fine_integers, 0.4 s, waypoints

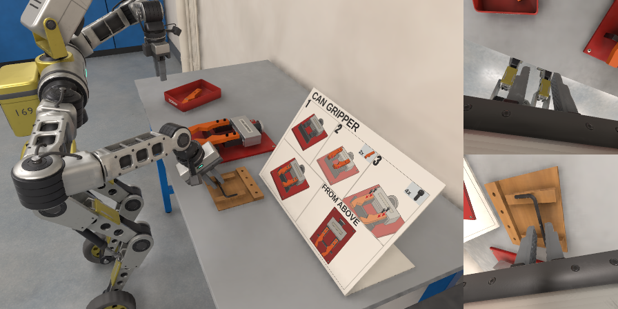R 393 -408 39, 49 5 -87, -87 0 -49, 14. L 346 30 187, 0 0 -100, 16 -99 0, 34. Base. Camera 181 -1073 657, 29 75 -60, 93 -36 0
39296,-40816,3927,-19308,19015,-4554,1406,34589,3022,18688,-31295,-2543,-47,3373,0,0,0

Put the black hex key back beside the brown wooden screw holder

38852,-40858,5327,-19393,18995,-4483,1406,34587,2995,18677,-31359,-2531,-73,3373,16,1,-1
